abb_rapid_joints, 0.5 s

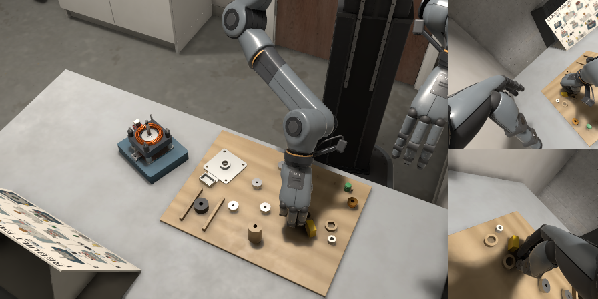R joints 14 27 -45 92 0 -59 54, 558 -131 30, -1 0 -100, 100 -1 -1, 5, tips 17 36 123, 25 58 124, 6 56 124, -13 40 60. L joints 24 8 -24 123 10 -103 17, 522 61 316, 0 0 -100, -93 36 0, 96, tips 17 13 122, 29 -106 123, 6 -107 125, -18 -107 121. Torso joints 775. Base. Camera 1204 -129 1038, -62 -16 -77, -22 98 -3
T_ROB_R: MoveAbsJ [13.8,27.4,-44.6,92.0,-0.2,-58.5,54.5], vmax, fine, tool0;
T_ROB_R: g_MoveTo 4.6;
T_ROB_R: Set_thumb [16.6,36.2,123.1];
T_ROB_R: Set_index [24.5,58.2,124.4];
T_ROB_R: Set_middle [5.6,56.4,124.3];
T_ROB_R: Set_ring [-13.3,40.3,59.9];
T_ROB_L: MoveAbsJ [23.6,7.7,-24.4,123.3,10.3,-103.1,17.4], vmax, fine, tool0;
T_ROB_L: g_MoveTo 96.0;
T_ROB_L: Set_thumb [16.9,12.6,122.0];
T_ROB_L: Set_index [29.1,-106.0,123.5];
T_ROB_L: Set_middle [5.6,-106.9,124.6];
T_ROB_L: Set_ring [-18.0,-107.0,121.0];
Set_torso [775.2];
Set_base [0.0,0.0,0.0];

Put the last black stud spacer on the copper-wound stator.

T_ROB_R: MoveAbsJ [13.7,28.3,-43.5,95.7,0.9,-61.7,53.6], vmax, fine, tool0;
T_ROB_R: g_MoveTo 0.0;
T_ROB_R: Set_thumb [17.5,44.3,120.9];
T_ROB_R: Set_index [24.5,54.5,122.9];
T_ROB_R: Set_middle [5.6,52.8,122.6];
T_ROB_R: Set_ring [-13.4,42.1,56.3];
